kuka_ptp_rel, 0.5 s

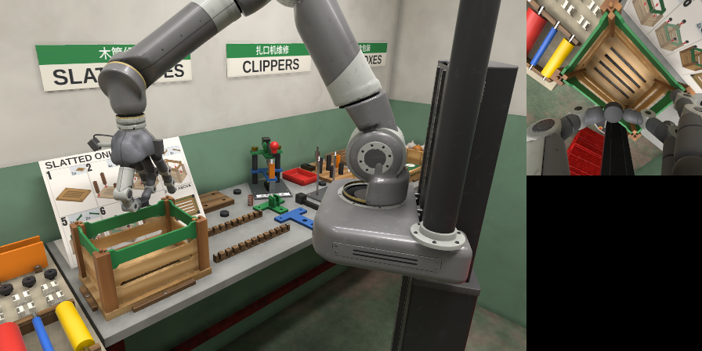R joints 0 23 20 104 -28 65 89, 559 153 220, 0 -1 -100, 15 -99 1, 27, tips 0 -28 157, 30 100 174, 0 23 160, -30 100 174. Torso joints 762. Base. Camera 54 801 570, 29 -89 -34, -95 -31 0

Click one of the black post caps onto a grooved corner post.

PTP_REL {A1 -12.57, A2 9.16, A3 -1.47, A4 -10.77, A5 -3.38, A6 2.42, A7 14.57}
GRIP(12.7)
